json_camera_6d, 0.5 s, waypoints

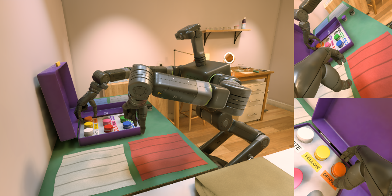R -319 100 943, 5 95 31, -84 21 -51, 60, tips 15 10 125, 24 85 126, 6 84 126, -10 40 66, -21 39 60. L -27 107 657, 5 95 31, 31 28 -91, 51, tips 15 -14 124, 24 -79 125, 6 -79 125, -10 -40 66, -21 -39 59. Base. Camera 440, -4 -95 -31
{"right": {"position": [-0.319, 0.100, 0.943], "rotation": [0.544, 0.231, -0.807, -0.838, 0.205, -0.506], "gripper": 0.060, "thumb": [0.015, 0.010, 0.125], "index": [0.024, 0.085, 0.126], "middle": [0.006, 0.084, 0.126], "ring": [-0.010, 0.040, 0.066], "little": [-0.021, 0.039, 0.060]}, "left": {"position": [-0.027, 0.107, 0.657], "rotation": [0.950, -0.138, 0.280, 0.309, 0.282, -0.908], "gripper": 0.051, "thumb": [0.015, -0.014, 0.124], "index": [0.024, -0.079, 0.125], "middle": [0.006, -0.079, 0.125], "ring": [-0.010, -0.040, 0.066], "little": [-0.021, -0.039, 0.059]}, "base": [0.000, 0.000, 0.000]}

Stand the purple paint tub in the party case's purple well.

{"right": {"position": [-0.281, 0.051, 0.959], "rotation": [0.545, 0.233, -0.806, -0.837, 0.209, -0.505], "gripper": 0.062, "thumb": [0.015, 0.009, 0.125], "index": [0.024, 0.086, 0.126], "middle": [0.006, 0.085, 0.126], "ring": [-0.010, 0.040, 0.065], "little": [-0.021, 0.039, 0.060]}, "left": {"position": [-0.027, 0.107, 0.657], "rotation": [0.945, -0.139, 0.295, 0.323, 0.283, -0.903], "gripper": 0.051, "thumb": [0.015, -0.013, 0.124], "index": [0.024, -0.079, 0.125], "middle": [0.006, -0.079, 0.125], "ring": [-0.010, -0.040, 0.066], "little": [-0.021, -0.039, 0.059]}, "base": [0.000, 0.000, 0.000]}
